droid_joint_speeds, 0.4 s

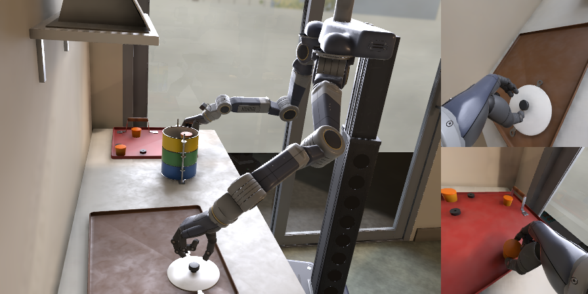R joints 53 24 -70 80 0 -48 63, 580 -219 31, 26 28 -92, 84 -54 7, 23, tips 15 20 124, 15 71 125, 7 43 70, -10 40 62, -21 39 56. L joints 78 61 -59 30 86 -65 -74, 426 655 68, 0 0 -100, -98 18 0, 42, tips 15 -18 124, 24 -75 126, 6 -75 125, -9 -40 66, -21 -39 60. Torso joints 674. Base. Camera 353 1508 706, 4 -93 -37, -99 -7 9

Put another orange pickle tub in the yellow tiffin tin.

[0.01, 0.01, 0.02, 0.10, 0.03, -0.10, -0.03, 0.92, 0.000, 0.000, 0.000, -0.001, -0.003, -0.001, 0.000, 0.000, -0.010, 0.000, 0.001, -0.008, -0.001, 0.001, -0.006, 0.00, 0.00, 0.00, 0.00, 0.00, 0.00, 0.00, 0.57, 0.000, 0.000, 0.000, 0.000, 0.000, 0.000, 0.000, 0.000, 0.000, 0.000, 0.000, 0.000, 0.000, 0.000, 0.000, 0.000, 0.000, 0.000, 0.000]
